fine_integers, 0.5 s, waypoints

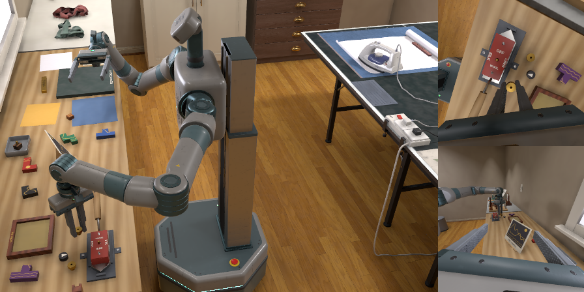R 490 -197 1082, 23 95 -23, 96 -26 -11, 128. L 522 487 875, 1 0 -100, 83 56 1, 24. Base. Camera 281 1663 2016, -16 -80 -58, -98 18 1
48983,-19705,108212,-16142,-11265,-11690,12800,52210,48733,87454,14785,27678,108,2448,0,0,0

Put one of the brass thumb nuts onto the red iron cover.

48930,-19732,108225,-16151,-11277,-11695,12800,45921,49543,88303,12992,28639,9,1471,36,-61,0
